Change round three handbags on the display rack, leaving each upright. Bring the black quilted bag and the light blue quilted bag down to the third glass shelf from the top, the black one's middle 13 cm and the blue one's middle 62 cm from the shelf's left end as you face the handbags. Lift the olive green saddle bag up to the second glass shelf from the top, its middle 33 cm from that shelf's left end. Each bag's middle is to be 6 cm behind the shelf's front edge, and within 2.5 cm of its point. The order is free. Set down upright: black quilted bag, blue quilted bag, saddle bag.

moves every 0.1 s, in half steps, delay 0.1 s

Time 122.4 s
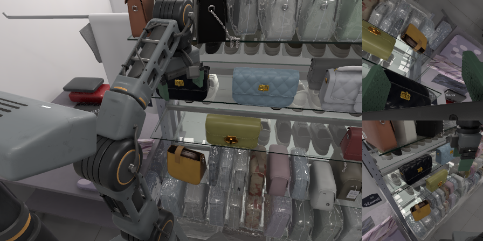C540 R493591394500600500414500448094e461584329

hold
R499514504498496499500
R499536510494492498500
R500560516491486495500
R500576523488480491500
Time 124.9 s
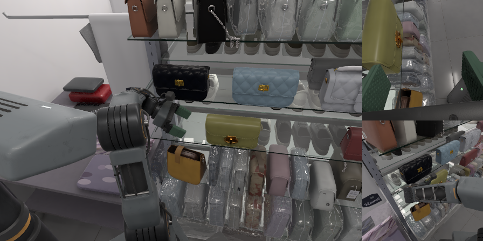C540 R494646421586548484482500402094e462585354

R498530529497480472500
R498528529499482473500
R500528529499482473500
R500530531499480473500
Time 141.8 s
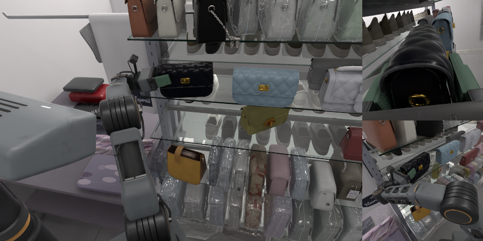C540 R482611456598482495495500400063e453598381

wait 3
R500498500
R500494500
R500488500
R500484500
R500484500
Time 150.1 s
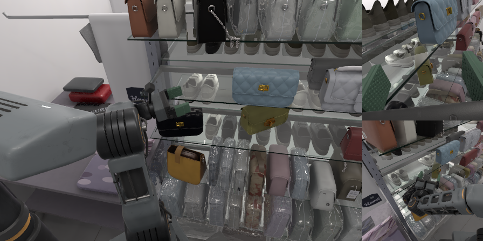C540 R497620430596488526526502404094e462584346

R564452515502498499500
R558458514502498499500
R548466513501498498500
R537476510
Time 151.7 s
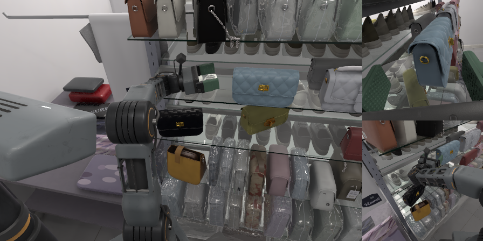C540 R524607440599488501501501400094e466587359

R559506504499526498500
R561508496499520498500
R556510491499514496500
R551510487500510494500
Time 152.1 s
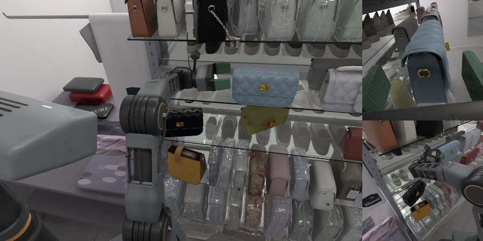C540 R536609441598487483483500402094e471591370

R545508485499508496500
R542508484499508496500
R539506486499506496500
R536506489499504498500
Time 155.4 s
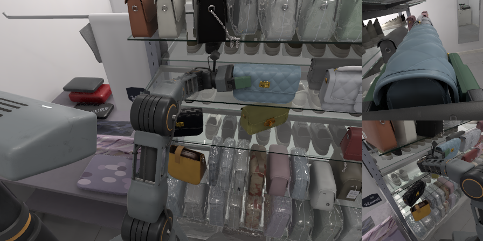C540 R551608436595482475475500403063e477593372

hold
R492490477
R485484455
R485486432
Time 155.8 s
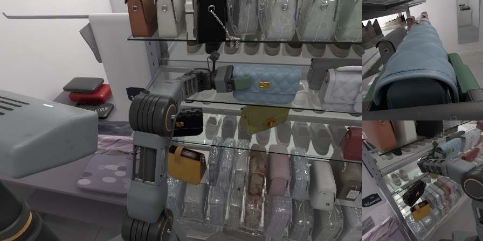C540 R550607433595482476475500403063e476592371

R491500425500500500500
R506526431
R518548441
R531568455
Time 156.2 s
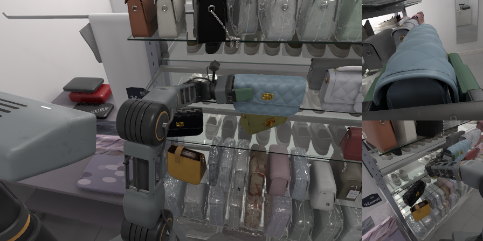C540 R550610418596483476476500403063e473587359

R536578466
R539584478
R542584484
R542582491500500500500
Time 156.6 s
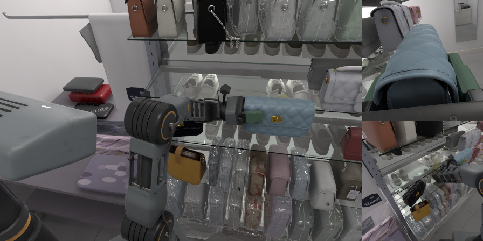C540 R558627411595482476476500403063e477588361

R542580497500498500500
R545578504500496500500
R545572510501494498500
R549568518501492498500
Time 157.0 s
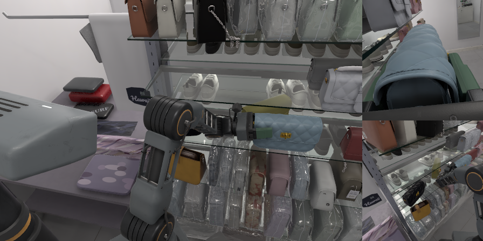C540 R568645411596483478478500403063e486594370

R552564529500488500500
R557562541498486499500
R559556549498484499500
R556546555500484500500
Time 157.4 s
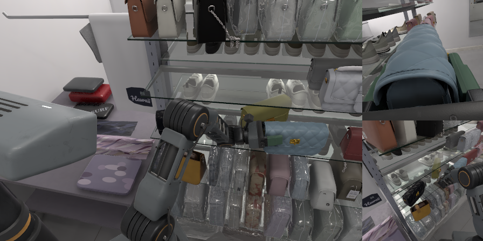C540 R580659418598482487487500401063e496604379

R547534554500484500500
R538526550501486498500
R532520544501490498500
R521518531499494498500
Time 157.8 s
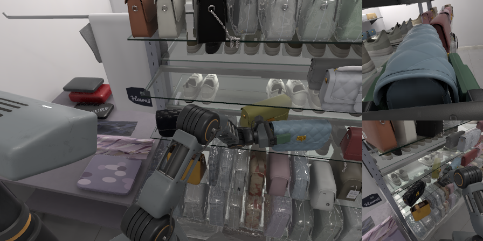C540 R590667430598483497497500400063e504614385

R513516520499496498500
R506508510
hold
hold
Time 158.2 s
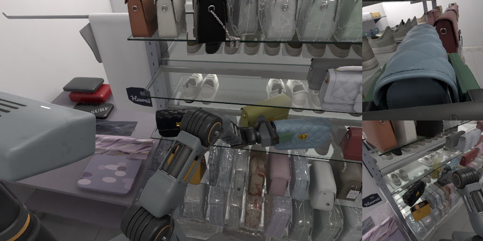C540 R593669433598482500500499400063e506619388

R502500501501500498500
hold
hold
R500500500
R500500500500500500500
hold
hold
hold
R500500500500500500531
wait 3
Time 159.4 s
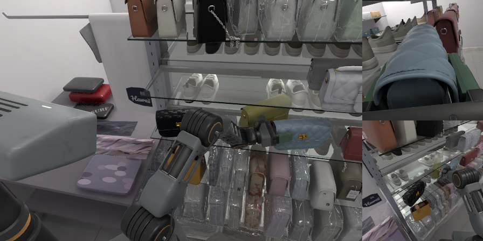C540 R593669433598482500500498400063e506619387

hold
hold
hold
hold
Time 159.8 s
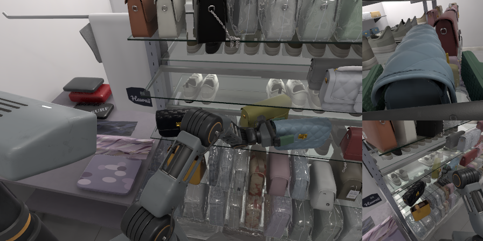C540 R593669433598482500500498400094e506619387

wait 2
R487502501504494501500
R475504501503488503500
R466502501501486502500
R469500500500486500500
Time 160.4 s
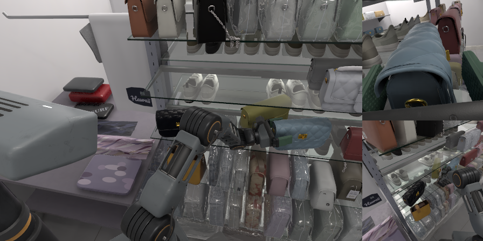C540 R590670433598483504504500400094e505617387

R469498500500486500500
R469496500500486500500
R469498500499486502500
R468498497499484502500
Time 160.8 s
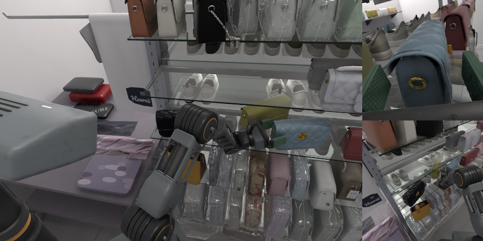C540 R583669433597483515515500401094e502613385

R464498496500482500500
R456496494500480500500
R444494491499478502500
R433494486499474502500
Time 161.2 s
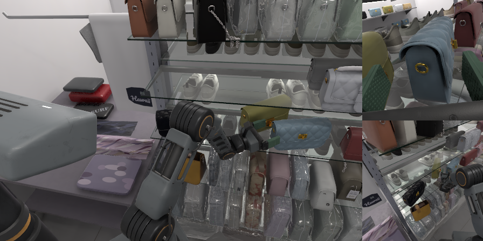C540 R575669433595484528528500404094e499608382

R423492487500470500500
R416490496500470500500
R417490517502474501500
R420490536502478501500
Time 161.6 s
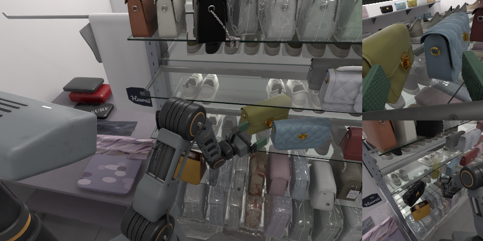C540 R558668431587485547548500412094e493600376

R430490543500482500500
R443492542500486500500
R456494538502488501500
R467494530502490501500
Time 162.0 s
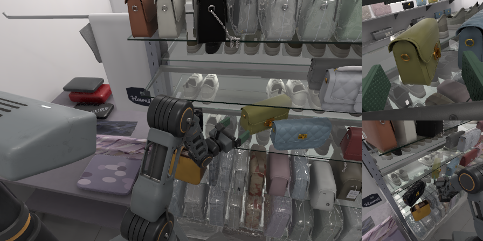C540 R543666439579485559560501420094e486598377

R481496516
R495498505
R499500502
hold
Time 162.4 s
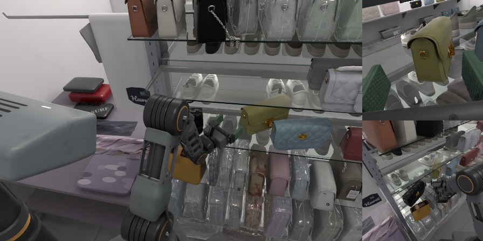C540 R538665443577485562563502422094e484598378

R501500502498502499500
R507504512498510501500
R513508526497518503500
R524508542495524503500
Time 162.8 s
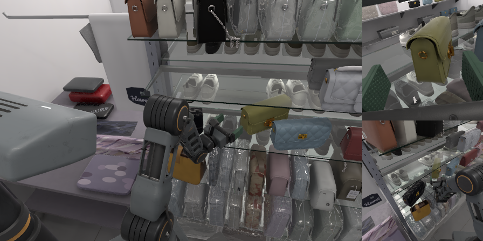C540 R539665444579485560561501420094e483598379

R537508547496526501500
R548508544498524499500
R553506540498518499500
R552506529501512498500
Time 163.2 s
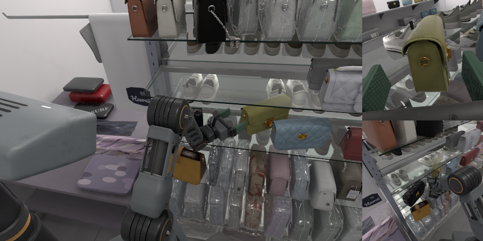C540 R547667454589488545545500411094e484605386

R549506520501508496500
R544508514501506496500
R540508513503506497500
R541506511
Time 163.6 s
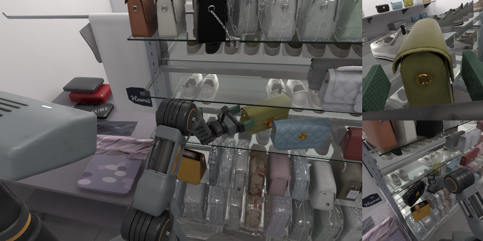C540 R558668459591486538538499408094e489611391

R541506511501504498500
R537506510
R529504508501502498500
R515502504
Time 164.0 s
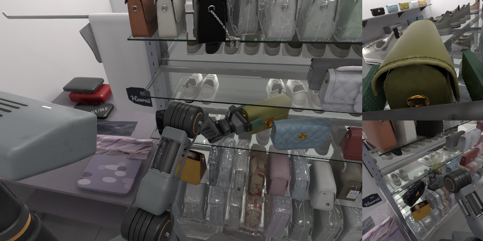C540 R567670461592484534535500406094e494616393

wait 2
R502500501500500500460
R502500501500500500460
R500500500500500500460
hold
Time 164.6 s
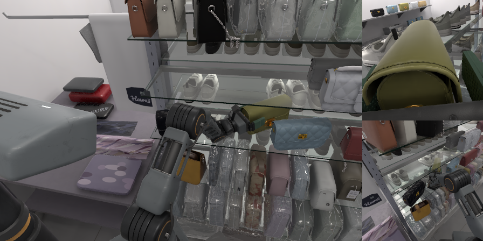C540 R569670462592483534535500406094e495618394

R500498500501500498460
R500498500501500498460
R501500498500500500460
R501502498500500500490
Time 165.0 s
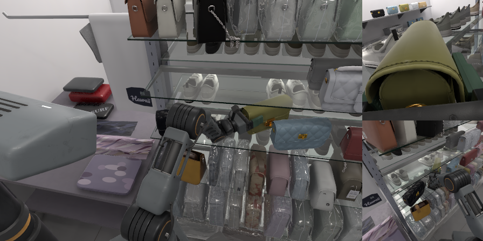C540 R569670462592482534535500406071e495618394

R500500500500500500490
R500500500500500500490
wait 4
R500498500
R500494500
R500488500
R500482500
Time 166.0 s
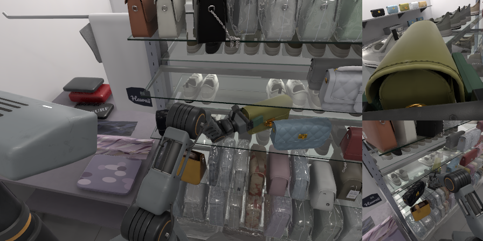C540 R569669462592483534535499406070e495618394

R500482500
R500484500
hold
R500494500
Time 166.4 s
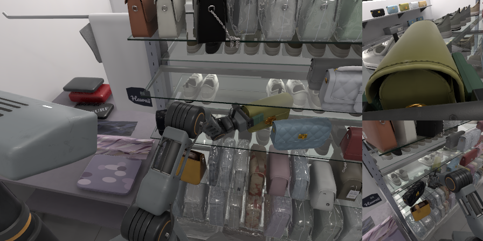C540 R569666462592483534535500406070e494616392

hold
hold
R478492488
R455486475
R437484466
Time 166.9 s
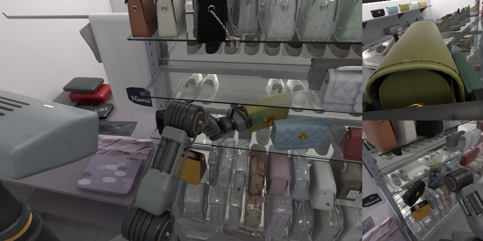C540 R566666460592483534535500406070e493614392

R431488463
R430494462501502496500
R429496464501504496500
R427498463501504498500
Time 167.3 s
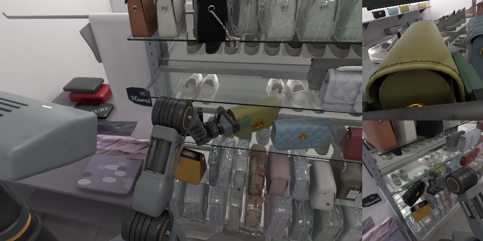C540 R551664452593483534534499406070e486607388

R428498462501506498500
R427494457501510498500
R426490453501514498500
R427484441501522496500
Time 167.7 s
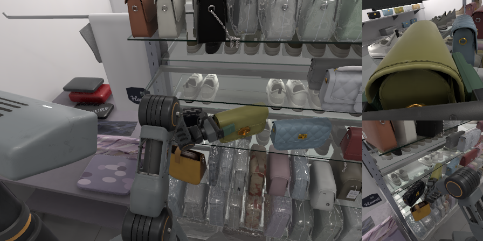C540 R535664444595483528528499404070e478602386

R432478432501528496500
R440468423503534497500
R453460423503536497500
R465448432501534498500
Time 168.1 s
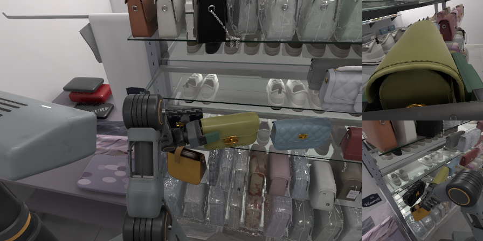C540 R521658429598482506506500400070e469597381

R475432446501530498500
R483414462501524498500
R487400480501518498500
R491390495499512498500
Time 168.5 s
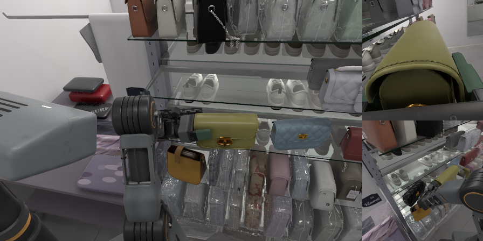C540 R516643418597483486485500401070e465591370

R494390507499508496500
R497390518501508496500
R498394529501506498500
R502408544499504498500
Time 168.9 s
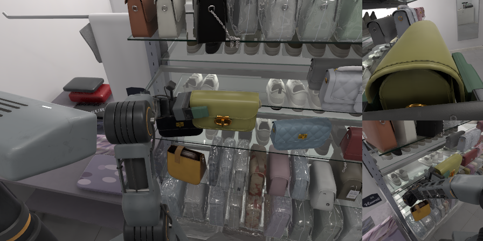C540 R514619420596483478478501402070e465587359

R505424557
R510452571499502498500
R511476582
R512498586
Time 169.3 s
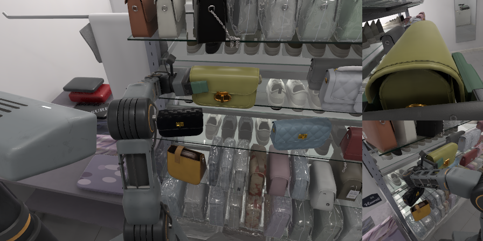C540 R516605433595483476475500403070e465588364

R513510582
R512518570
R511522559
R507524543
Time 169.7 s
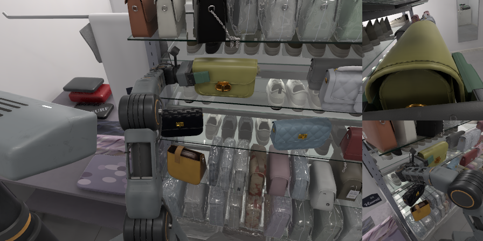C540 R519607450595483476476500403070e466596379

R503524528
R501514511501500498500
R501504502
hold
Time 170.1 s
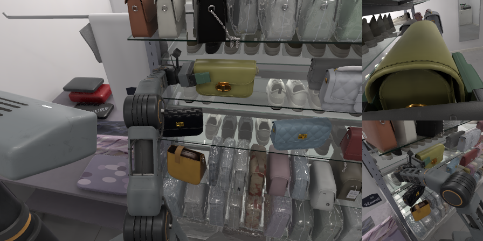C540 R520611455595482476476500403070e467601386

hold
R498500499
R498504499500500500523
hold
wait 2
